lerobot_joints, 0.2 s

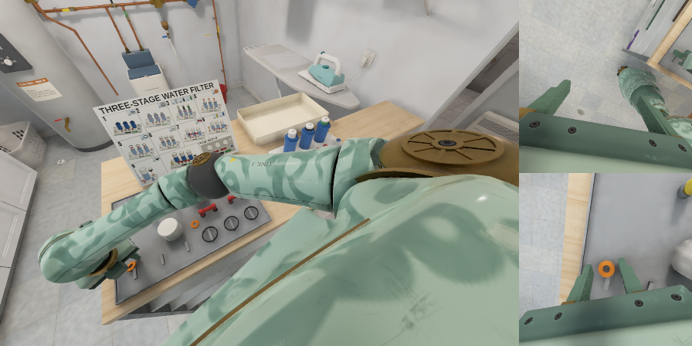R joints 69 -16 -97 59 85 -87 97, 425 157 30, 18 6 -98, 18 -98 -3, 42. L joints -17 87 45 115 159 -149 86, 318 467 334, 0 0 -100, 0 -100 0, 110. Torso joints 407. Base. Head -43 52. Camera 98 -51 576, 44 -42 -79, -69 -73 0
{"right_j1.pos": 69.4, "right_j2.pos": -16.4, "right_j3.pos": -97.1, "right_j4.pos": 59.2, "right_j5.pos": 84.8, "right_j6.pos": -87.1, "right_j7.pos": 97.1, "right_grip.pos": 38, "left_j1.pos": -17.0, "left_j2.pos": 87.4, "left_j3.pos": 45.5, "left_j4.pos": 115.4, "left_j5.pos": 159.2, "left_j6.pos": -148.6, "left_j7.pos": 86.4, "left_grip.pos": 100, "t1.pos": 406.9, "forward.pos": 0.0, "left.pos": 0.0, "turn_left.pos": 0.0, "pan.pos": -43.3, "tilt.pos": 52.4}

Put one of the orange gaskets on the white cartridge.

{"right_j1.pos": 68.7, "right_j2.pos": -16.8, "right_j3.pos": -97.4, "right_j4.pos": 58.0, "right_j5.pos": 83.9, "right_j6.pos": -86.0, "right_j7.pos": 96.2, "right_grip.pos": 38, "left_j1.pos": -17.0, "left_j2.pos": 87.4, "left_j3.pos": 45.4, "left_j4.pos": 115.4, "left_j5.pos": 159.2, "left_j6.pos": -148.5, "left_j7.pos": 86.3, "left_grip.pos": 100, "t1.pos": 406.9, "forward.pos": 0.0, "left.pos": 0.0, "turn_left.pos": 0.0, "pan.pos": -43.3, "tilt.pos": 52.4}
